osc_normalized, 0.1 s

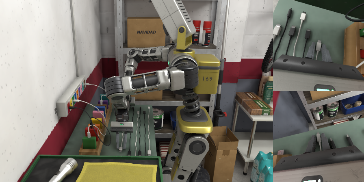R 354 -324 15, 1 -77 -64, -100 -2 0, 20. L 338 177 16, -1 65 -76, 100 2 0, 22. Base. Camera 197 1208 703, 6 -93 -35, -100 -6 0

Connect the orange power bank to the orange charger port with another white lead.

[0.000, 0.000, 0.000, 0.000, 0.000, 0.000, 1.00, 0.000, 0.000, 0.000, 0.000, 0.000, 0.000, 1.00, 0.000, 0.000, 0.000]
